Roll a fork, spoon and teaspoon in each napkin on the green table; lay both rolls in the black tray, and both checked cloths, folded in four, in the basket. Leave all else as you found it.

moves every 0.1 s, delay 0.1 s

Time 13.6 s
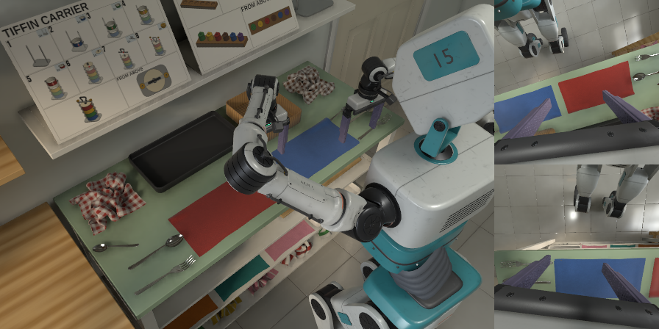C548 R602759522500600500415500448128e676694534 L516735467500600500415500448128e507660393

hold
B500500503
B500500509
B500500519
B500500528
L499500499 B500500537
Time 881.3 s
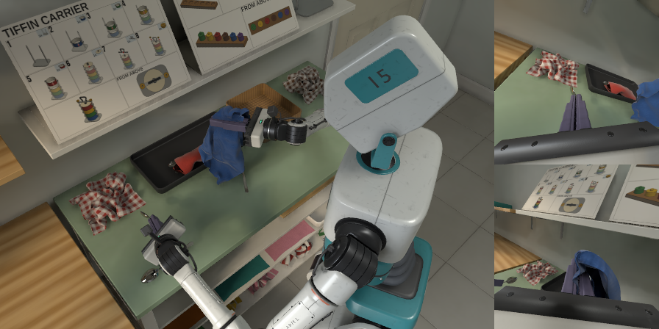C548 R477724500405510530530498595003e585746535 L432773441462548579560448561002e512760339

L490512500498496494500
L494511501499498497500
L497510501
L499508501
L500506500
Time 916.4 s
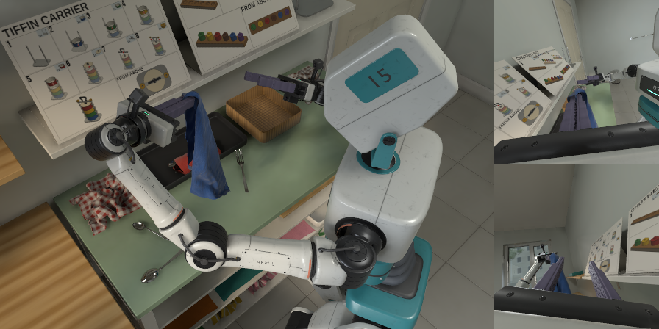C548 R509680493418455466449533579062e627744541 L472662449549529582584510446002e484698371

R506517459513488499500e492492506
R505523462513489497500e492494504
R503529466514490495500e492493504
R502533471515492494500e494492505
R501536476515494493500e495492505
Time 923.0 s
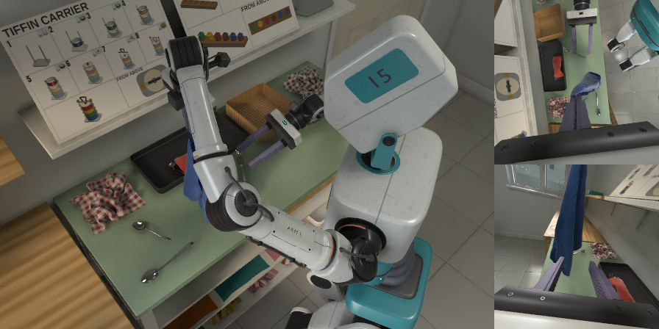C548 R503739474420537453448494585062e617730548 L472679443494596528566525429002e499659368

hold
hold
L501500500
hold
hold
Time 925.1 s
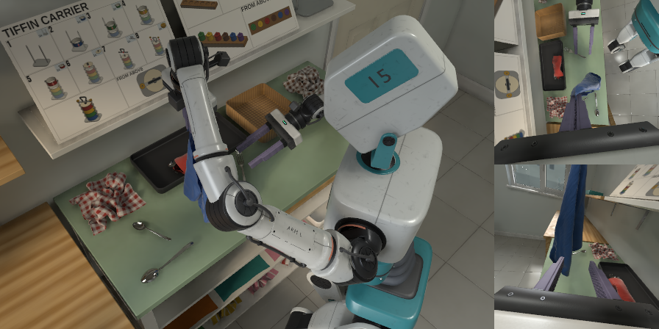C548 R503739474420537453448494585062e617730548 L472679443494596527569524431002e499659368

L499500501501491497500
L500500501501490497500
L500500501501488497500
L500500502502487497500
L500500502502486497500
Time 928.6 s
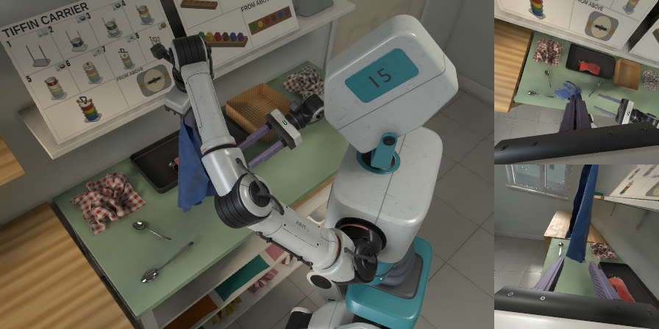C548 R503739474420537453448494585062e617730548 L471679448490594532547476585002e503654367

L500500500501495499500
L500500500500497499500
hold
hold
hold
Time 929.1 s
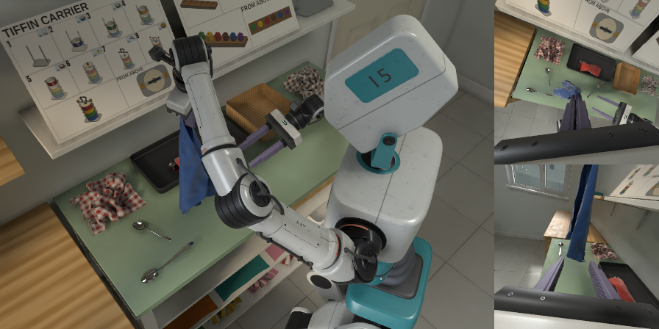C548 R503739474420537453448494585062e617730548 L470679448490594532541475588002e503653367

hold
hold
hold
hold
hold
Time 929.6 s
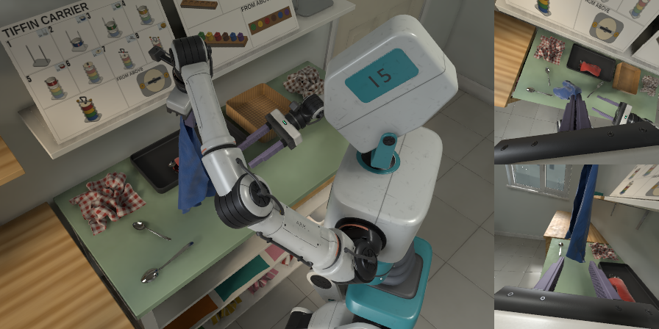C548 R503739474420537453448494585062e617730548 L471679448490594532541475588002e503653367

hold
L500499500500499500500
R499501500 L500499500501498500500
R499501500501501500500 L500499500501497499500
R499501500501501500497 L499499500500496498500
R499501499 L499499500500494498500
R499502499 L500499500501493498500
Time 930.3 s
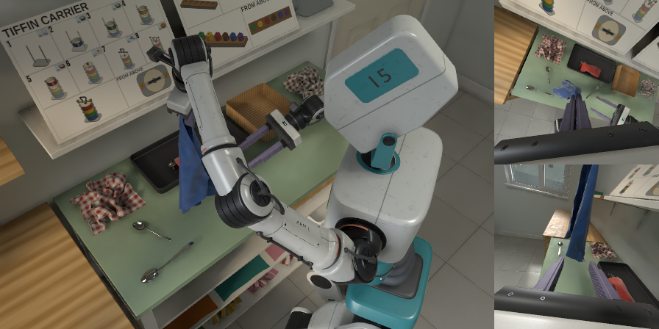C548 R502740474419537454449493585062e616731548 L470679448490594532536473590002e504653367

R499502499 L500498499501492498500
R498502499 L499498499501491497500
R498502499501501499500 L499498500501490496500
R498503499501501499497 L499498500501489496500
R498503499 L500497499501488496500
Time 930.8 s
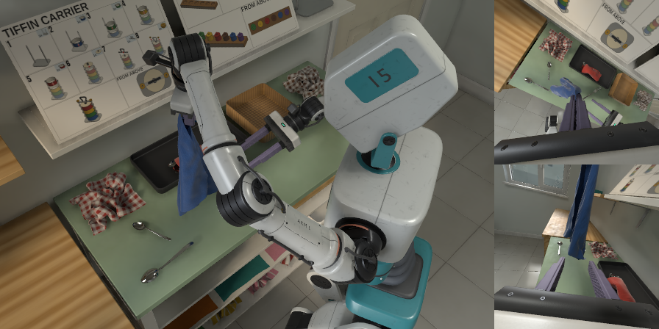C548 R501741473419538455449493586056e615732548 L470678448490594532518470594002e504653368

R498503499501500500500 L500497499502488496500
R497503498501501500500 L499497499502488496500
R497504498501501500496 L499498499501488496500
R497505498501501499500 L499498500501488496500
R497504499 L499498500501488496500
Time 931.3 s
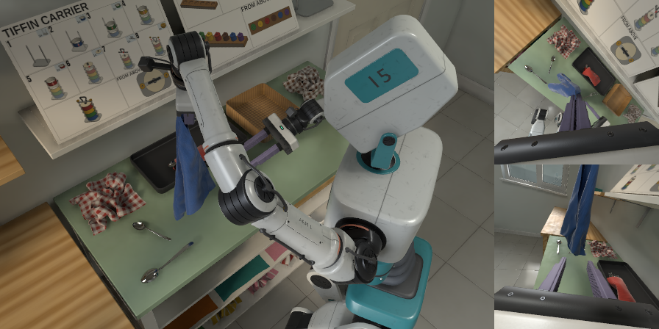C548 R500743473419539457450491586052e613734547 L470677447490594532494467594002e505652368

R497504498501501499500 L499498499501489496500
R497505498501501499497 L500497499501489496500
R497504498501501500500 L500497500501488496500
R497504499 L499497500501488497500
R497504499501501500500 L499498499502488497500
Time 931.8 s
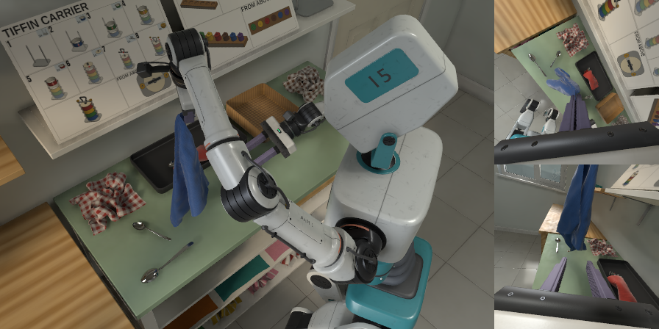C548 R498745472418541459451491587049e609737546 L469675447490594532471467590002e506651369

R497503499 L499498499502488496500
R497503498 L499498499501489496500
R498503499501501499497 L500497500501489496500
R498502499 L500497500501489496500
R498502499 L499498499501490497500
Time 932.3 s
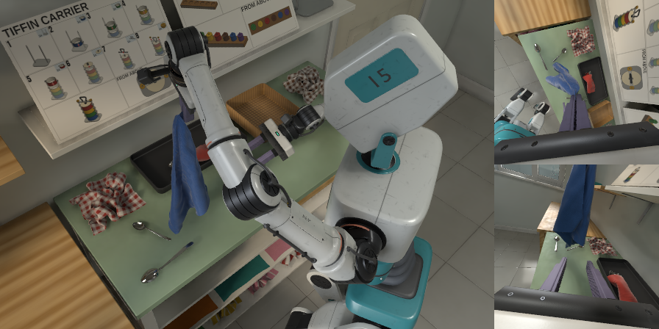C548 R497747471418542461453490588049e607739545 L469674447490594532450467580002e507650369

L499499499501492497500
R499502499 L500499500501493498500
L500499500501494498500
R499501499 L500499499500495498500
R499501500501501500500 L499499499500497499500
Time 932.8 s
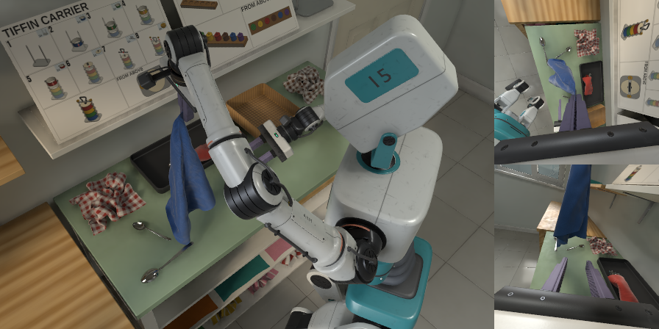C548 R496748471418542461453490588046e606740544 L469673446490594532437469571002e508649369

L500499500500498500500
L500499500
hold
hold
hold
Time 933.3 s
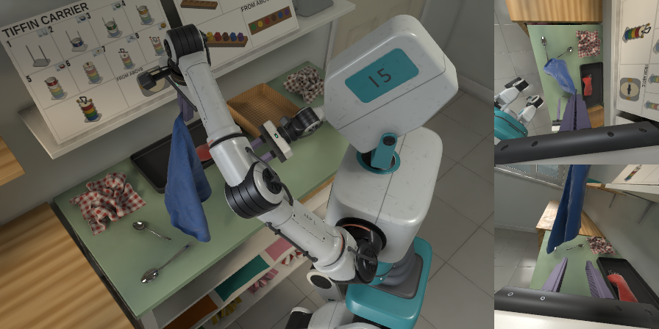C548 R496748471418542462454489588046e606741544 L469673446489594532435469570002e508649370

hold
hold
hold
hold
hold
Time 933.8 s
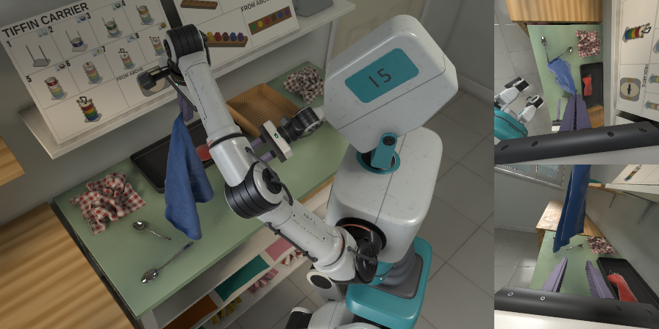C548 R496748471418542462454489588046e606741544 L469673446490594532435469570002e508649370

hold
hold
hold
hold
hold
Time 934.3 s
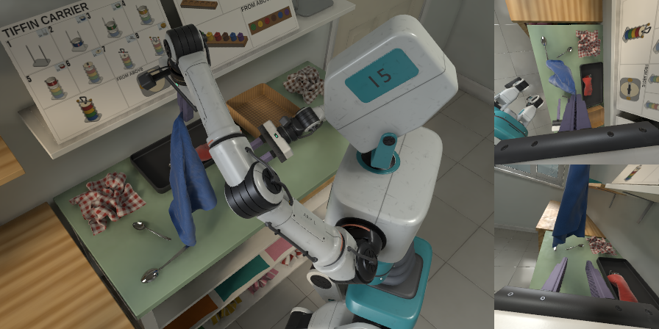C548 R496748471418542462454489588046e606741544 L469673446490594532435469570002e508649370

hold
hold
hold
hold
hold
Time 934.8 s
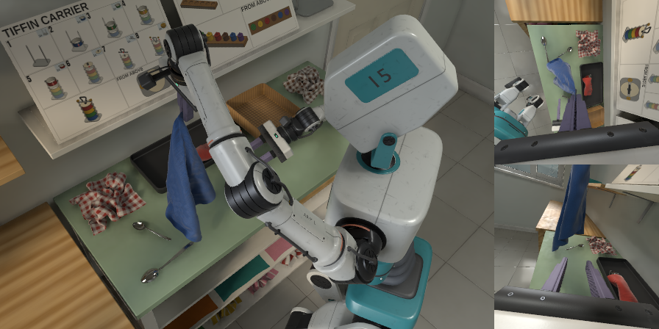C548 R496748471418542462454489588046e606741544 L469673446490594532435469570002e508649370

hold
hold
hold
hold
hold
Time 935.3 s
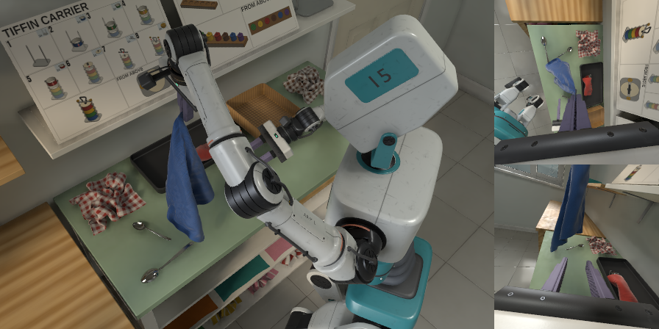C548 R496748471418542462454489588046e606741544 L469673446490594532435469570002e508649370

hold
hold
hold
hold
hold
